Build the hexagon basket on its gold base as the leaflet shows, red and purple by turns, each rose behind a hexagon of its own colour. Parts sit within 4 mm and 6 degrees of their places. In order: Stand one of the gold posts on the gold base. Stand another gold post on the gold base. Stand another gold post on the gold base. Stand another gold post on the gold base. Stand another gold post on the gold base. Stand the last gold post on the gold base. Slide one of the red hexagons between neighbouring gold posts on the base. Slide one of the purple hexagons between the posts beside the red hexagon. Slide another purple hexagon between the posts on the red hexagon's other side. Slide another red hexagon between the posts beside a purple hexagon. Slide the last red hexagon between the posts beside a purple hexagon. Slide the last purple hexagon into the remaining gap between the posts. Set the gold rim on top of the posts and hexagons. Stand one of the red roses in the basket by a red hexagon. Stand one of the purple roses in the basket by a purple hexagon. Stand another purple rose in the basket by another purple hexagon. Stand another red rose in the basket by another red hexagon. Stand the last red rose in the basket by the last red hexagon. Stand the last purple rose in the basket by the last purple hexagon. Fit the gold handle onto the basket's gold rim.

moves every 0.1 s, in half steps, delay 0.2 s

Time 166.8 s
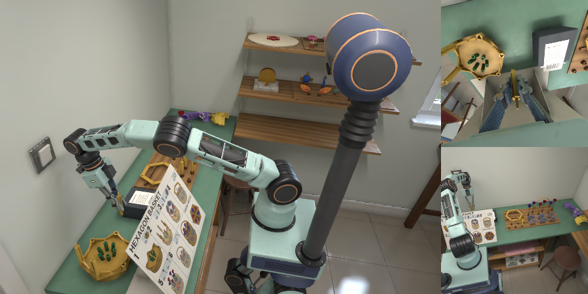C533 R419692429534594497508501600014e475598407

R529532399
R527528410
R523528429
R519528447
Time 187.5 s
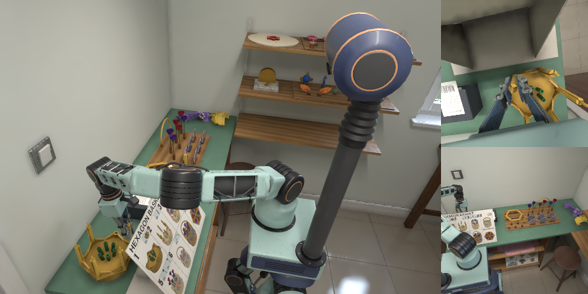C533 R430707417519598497492498400014e483608371

R500500500
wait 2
R500502500
R500506500
R500508500
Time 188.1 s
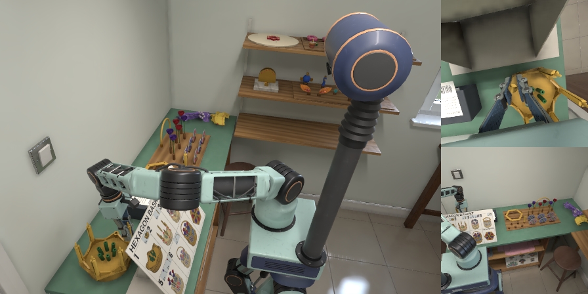C533 R430708417518598497493498400014e483608371

R500510500
R500512500
R500512500
R500514500
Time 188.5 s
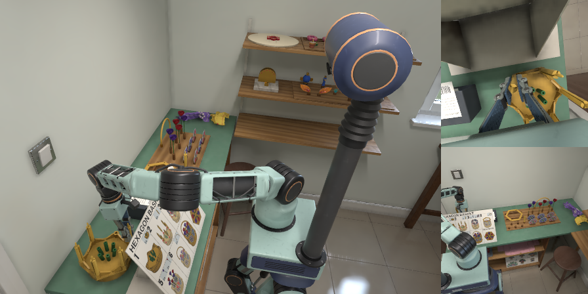C533 R430710417518598497493498400014e483609371

R500512500
R500512500
R500512500
R500508500
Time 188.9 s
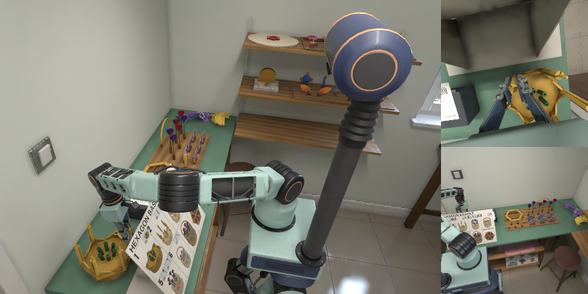C533 R430713417518598497493498400014e482610371

hold
R500500500
hold
R500500500500500500515
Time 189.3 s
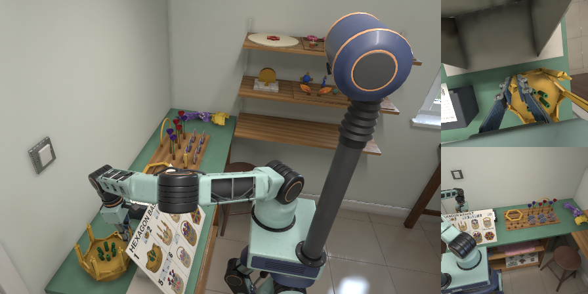C533 R430714417518598497493498400014e482611371

hold
hold
hold
hold
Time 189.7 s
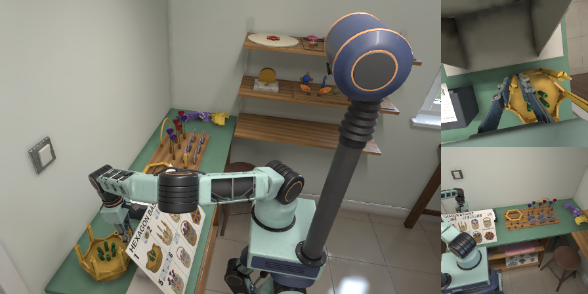C533 R430714417518598497493498400030e482611371

hold
R500474500
R498442500
R500414500e518462498
R501404504500500500504
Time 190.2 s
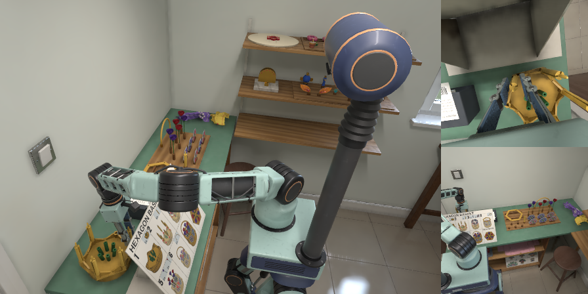C533 R430708417518598497493498400030e483607371

R503406534
R507420570
R512456604500502502500
R516490619e472496557
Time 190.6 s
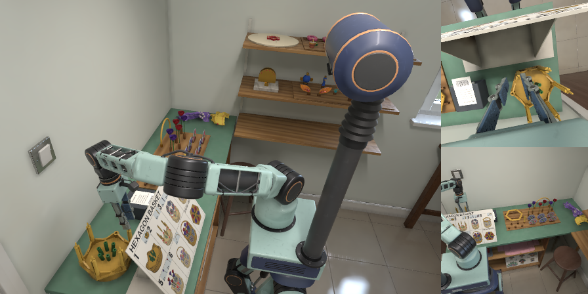C533 R431688424517598497493499400034e486598375

R520506627501502504500e467506563
R519510625501502504500e469504566
R523510624501502506500e473502572
R525512624501502506500e475504575
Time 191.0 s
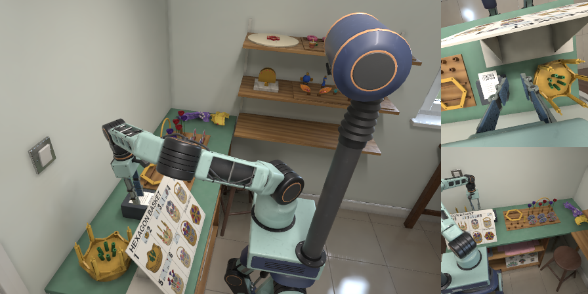C533 R434688451515599497491498400034e479597389

R529510625503504505500e480506576
R531510622504504507500e482506578
R533510622502502508500e485508583
R533510624501502506500e489512588
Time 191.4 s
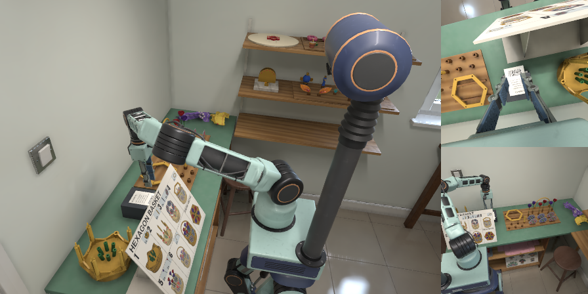C533 R440690478510599497489498401034e475599406

R537510623501504506500e493514592
R539510622504504507500e500514592
R543510620504502507500e506514593
R545510619501502506500e511518598
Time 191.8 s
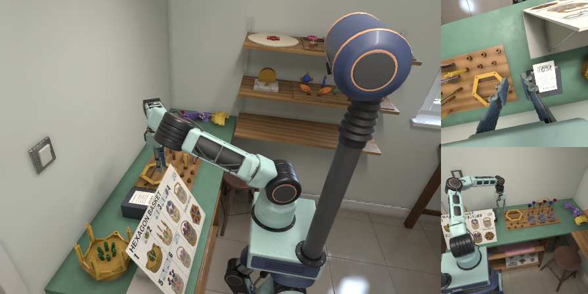C533 R447693505505600497486498401034e473602427

R545510619501502506500e517522597
R546510615503502505500e523524595
R545508603503502503500e527524586
R541508591e528526580
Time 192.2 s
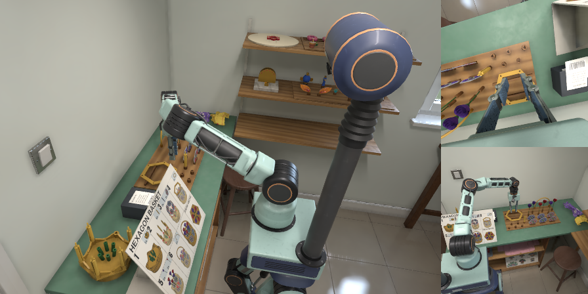C533 R457695531501600498485498401034e477607449

R533512575e526524564
R527514558503500503500e521520551
R516518533
R507520515
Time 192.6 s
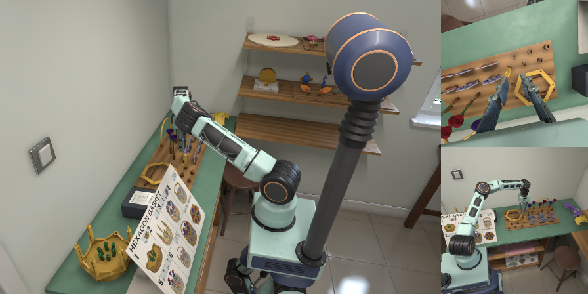C533 R465697547500600498485498401034e483612464

R501514504500500500500
hold
R500500500
hold
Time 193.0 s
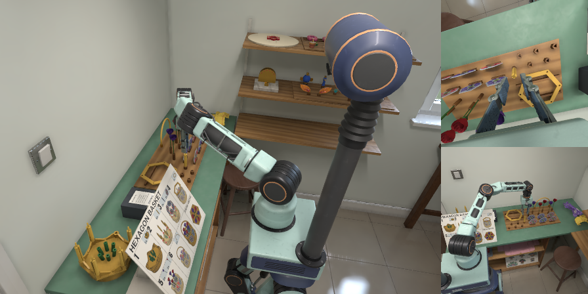C533 R466700550499600498485498401034e484614466

hold
hold
R500540500
R500582500
R500602502
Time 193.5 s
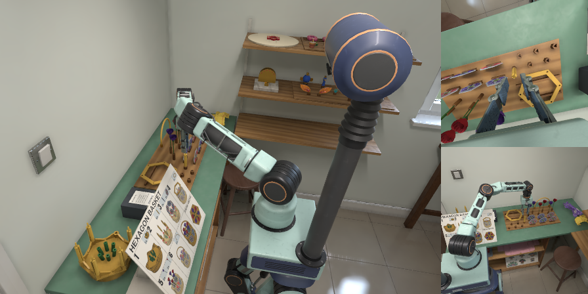C533 R466700550499600499484499401034e483616466

R500592502502500502494
R500564500e493538504
R500530500
R500508498500500500500
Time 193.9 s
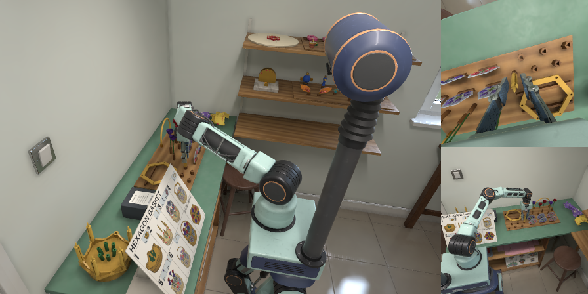C533 R466721550499600499484499401030e482625468

hold
R500500500
R500500500500500500472
hold
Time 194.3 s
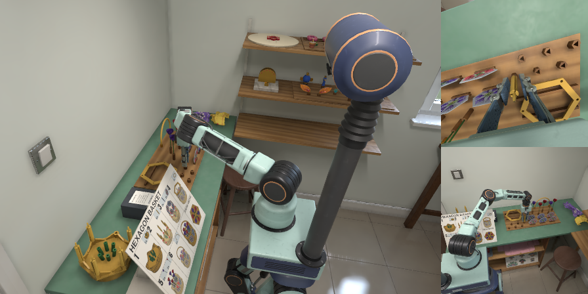C533 R466723549499600499484499401028e482626468

hold
hold
hold
hold
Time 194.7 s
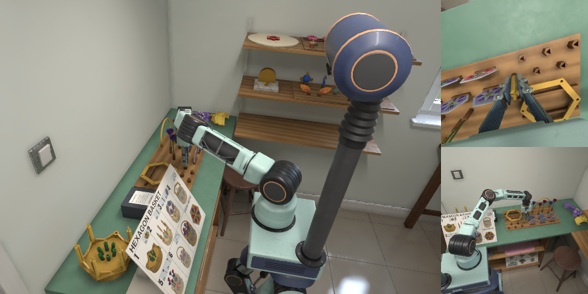C533 R466723549499600499484499401015e482626468

hold
hold
R500466500
R497436495
R481432461
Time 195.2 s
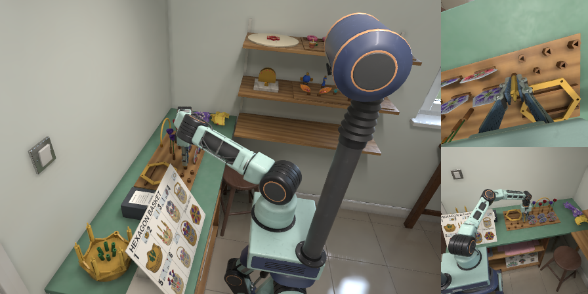C533 R466721550499600499484499401014e482625468

R464450422
R453464396500498498500e461454404
R450472386e465460397
R448478384498498498500e473466397
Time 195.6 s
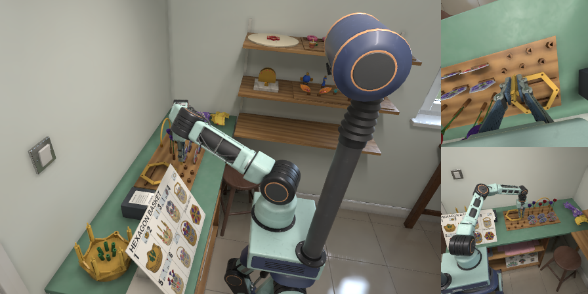C533 R459709535499600499485499401014e477613454

R448478384498498498500
R448478384500496498500
R446478383
R448478382498498498500e500478406
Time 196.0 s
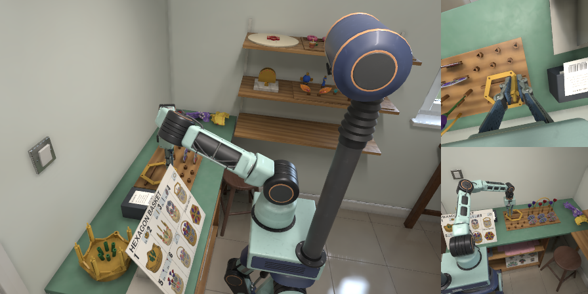C533 R448704510499600499487499401014e472605431

R448478382498496498500e503484411
R448480386e508484416
R448478384498498498500e513486419
R448478382498496498500e516488423
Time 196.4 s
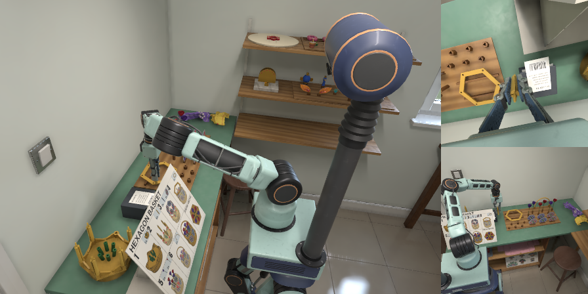C533 R437699485500600499489499401014e473600411

R446478383e519490426
R447478387e520494432
R448482384498498500500e519498438
R448492386498496500500e516506443
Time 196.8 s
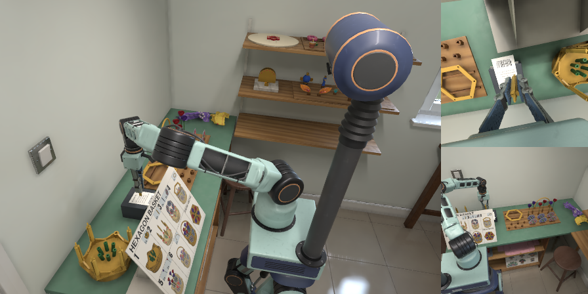C533 R426694459501600499491499400014e477598394

R449506388
R457530405
R467548425500498500500
R477558452
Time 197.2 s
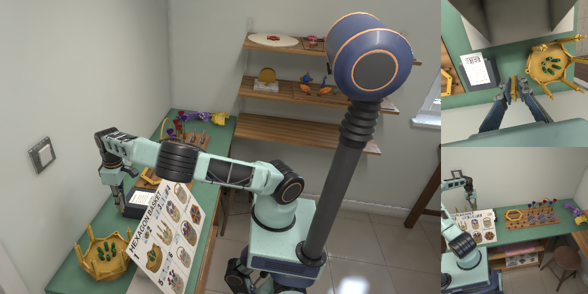C533 R416695436502600499492499400014e480601383

R489556476
R496544493
R500530498
hold
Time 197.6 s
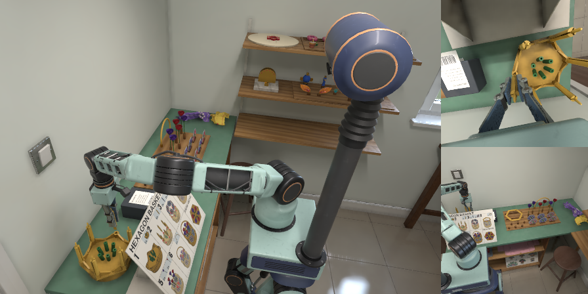C533 R413707429502600499493499400014e478608381

R500504500
hold
R500500502
hold
hold
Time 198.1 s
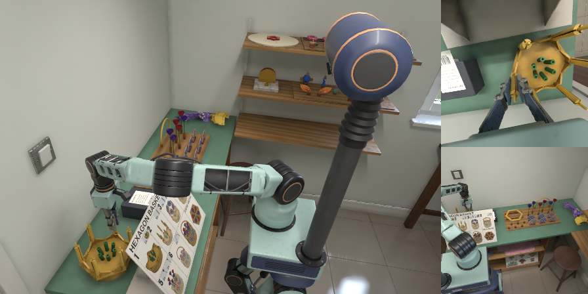C533 R413709429501600499493499400014e478608381

R500502500
R500504500e499508496
R500508500
R500510500
R500510500
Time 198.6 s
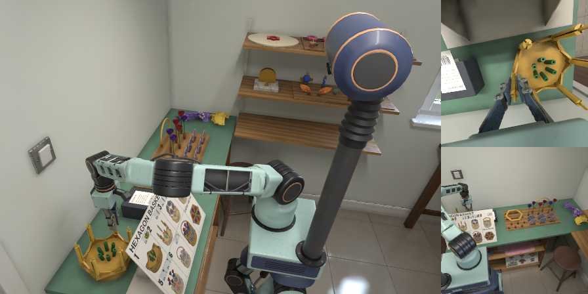C533 R413709429501600499493499400014e477609380

R500510500
R502512500
R500512500
R500512500500500500500
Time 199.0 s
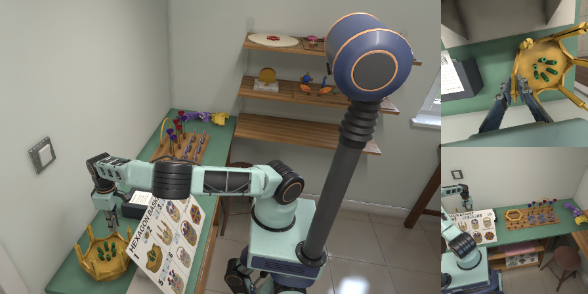C533 R413712429501600498493498400014e477610381

R500512500
R502510500
R500506500
R500502500
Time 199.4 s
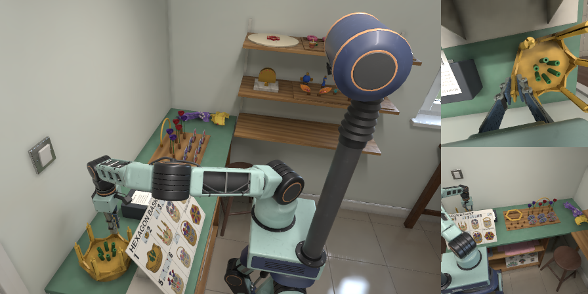C533 R413714429501600498493498400014e477611381

hold
hold
R500502500500500500515
hold
hold
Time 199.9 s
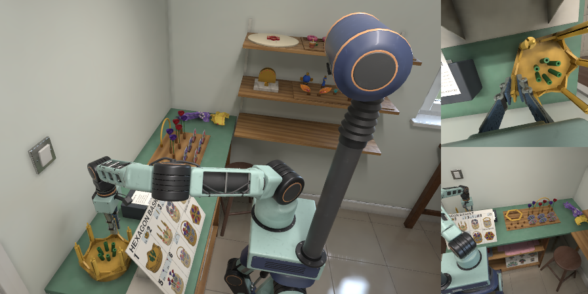C533 R413715429501600498493498400015e477612381

hold
hold
hold
R500472500
R500442500
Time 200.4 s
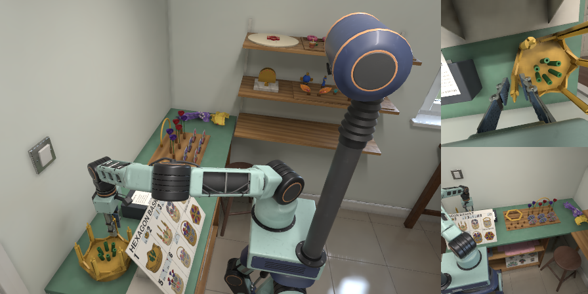C533 R413715429501600498493498400030e477612381

R500414500e516464497
R500400502500500500490
R507390513500496500500
R515386531500490498500
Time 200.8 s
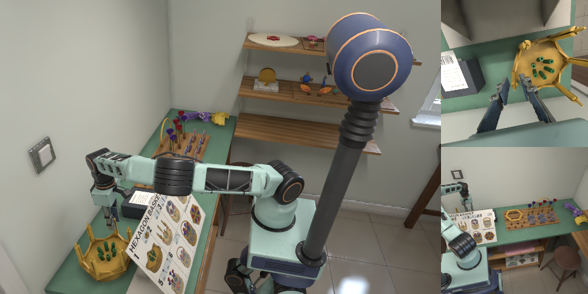C533 R413701429501600499493499400029e480604380

R528406561500484498500
R540436588500478498500e507458541
R552470605500472498500e501470549
R553494613500468500500e494478557
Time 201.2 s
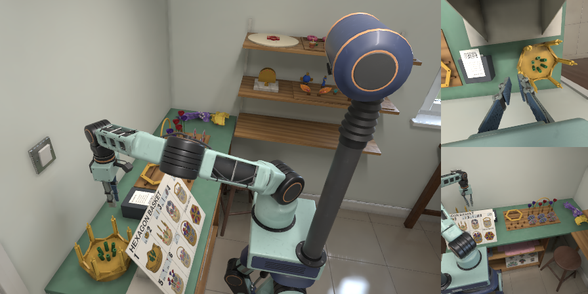C533 R417679438501600499502499400020e484592387

R554512615500464500500e491484563
R553520613500462500500e488490566
R553524613500460500500
R555526611502458500500
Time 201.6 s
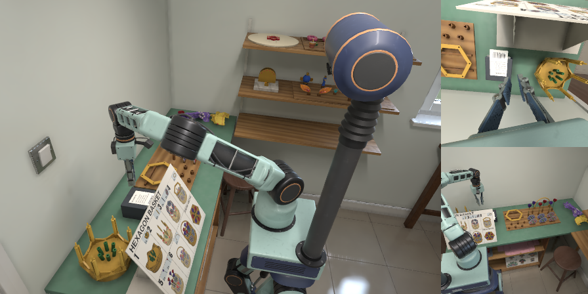C533 R428679462500600498527498404020e482588400

R553526611502458500500
R553524611502458500500e493506581
R553524611500456500500e496510583
R553526611500456502500e498514586
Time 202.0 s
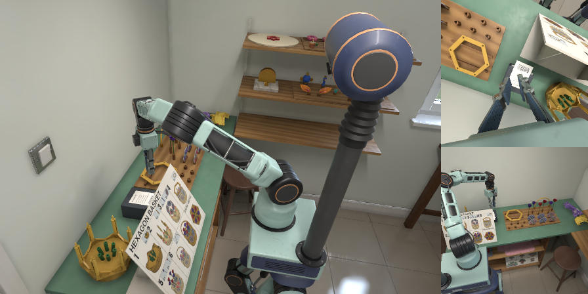C533 R440684487501600498555498417020e480588418

R553526613500458502500
R553524611502458500500
R553524611502458500500
R553524613502460502500
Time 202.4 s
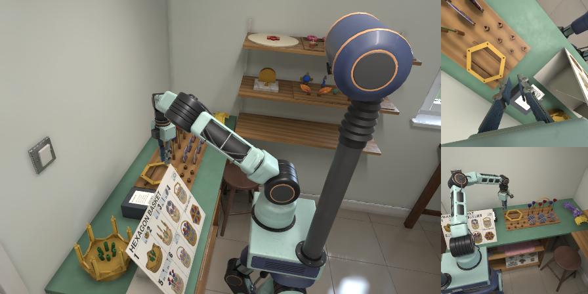C533 R451690511500600498579498439020e481592438

R555524613500464502500e523536595
R553524611500466502500e524544593
R551526610502470502500
R553526609502474502500
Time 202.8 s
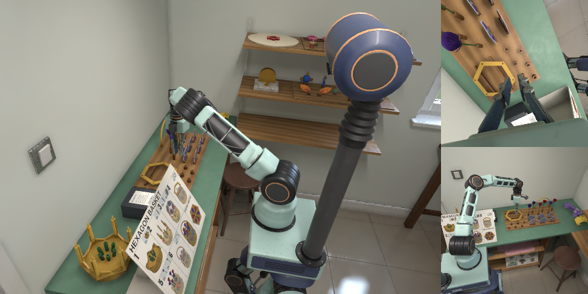C533 R463695536500600498593499464020e486600460

R549524600502480502500
R542520587502486502500
R534520570502492500500
R526522554
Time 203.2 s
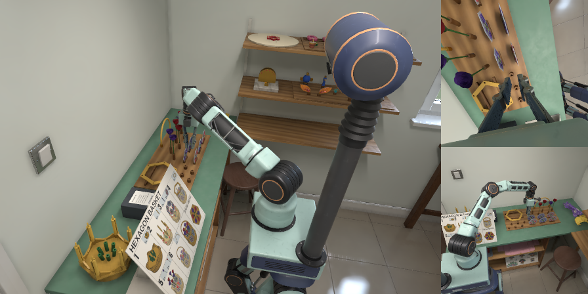C533 R473700559500600498598500482020e496611479

R514524534
R505522515500500502500
R501514504
hold
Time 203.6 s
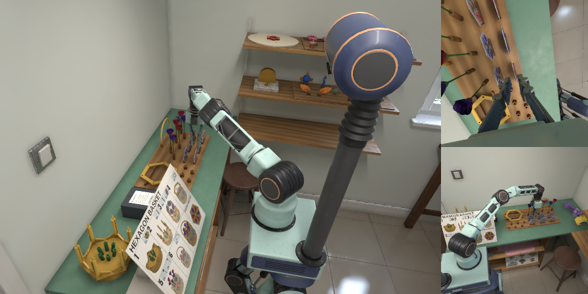C533 R478705569500600498599500484020e501620487

hold
hold
R500524500
R500550500
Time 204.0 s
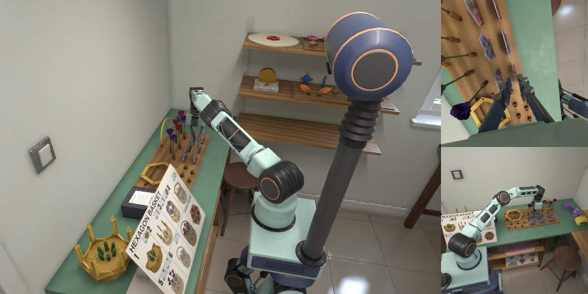C533 R478706569499600499599500484020e501620487

R500564500
R498558500500500500497
R500542500
R500524500502500502500
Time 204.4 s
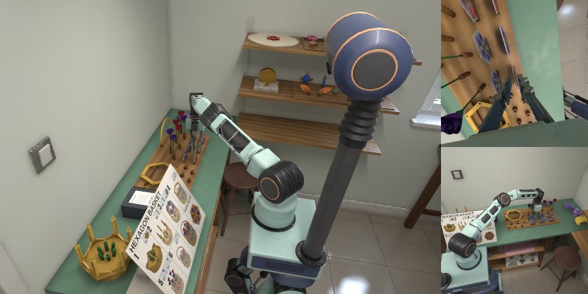C533 R478716569500600498599500484019e501627488

R500508500
hold
hold
R500500500500500500483
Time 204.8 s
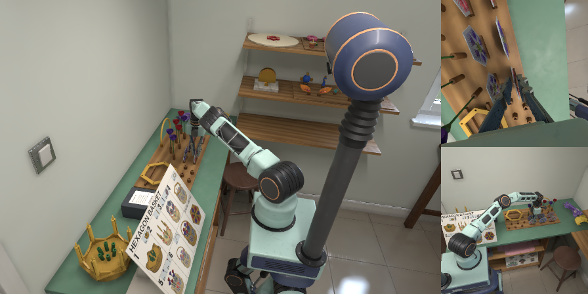C533 R478721569499600499599501484017e501627488

hold
hold
hold
hold
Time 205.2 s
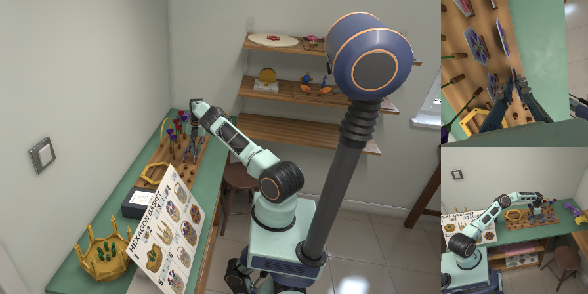C533 R478721569499600499599501484005e501627488

hold
hold
hold
R500474500
R497450495e492472490
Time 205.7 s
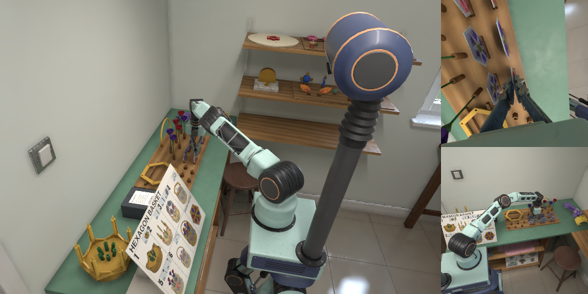C533 R478721569499600499599501484004e501627488

R480442463500498500500e467448460
R458452429502496500500
R445458406504492499500
R439466390506486501500
